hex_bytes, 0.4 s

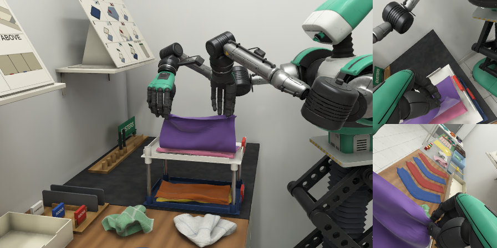R -65 263 1144, -3 100 -9, -23 -10 -97, 0, tips 20 49 119, 21 62 126, 5 42 123, -12 47 122, -28 49 109. L 125 247 1089, -1 99 -11, -20 -11 -97, 0, tips 14 -51 123, 21 -63 125, 4 -61 125, -13 -58 121, -28 -60 109. Base. Camera 556, 0 25 97, 100 0 0

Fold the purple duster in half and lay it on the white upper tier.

8028BF8DE788802800FFF8008008008008008008008008008008008008008008007F98B88DF7867F87FCFFF800800800800800800800800800800800800800800800800800800
